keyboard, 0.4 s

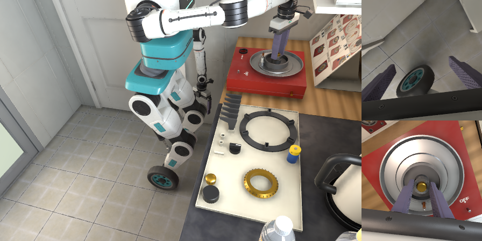R 377 602 1004, 0 100 0, -78 0 -63, 37. L 52 1224 1382, -4 100 -5, 70 -1 -72, 128. Base. Camera 1512, -5 69 72, 100 8 0

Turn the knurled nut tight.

R> e28 x37
